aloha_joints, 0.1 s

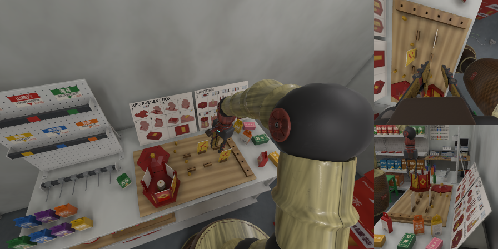R joints 4 -1 32 104 1 46 58, 501 -27 241, -1 1 -100, -89 -46 0, 32. Torso joints 256. Camera 54 183 945, 66 -7 -75, -11 -99 0
[0.069, -0.015, 0.554, 1.811, 0.020, 0.795, 1.014, 0.24, 0.256]

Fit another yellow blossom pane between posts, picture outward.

[0.154, 0.066, 0.564, 1.745, -0.005, 0.760, 1.105, 0.24, 0.256]
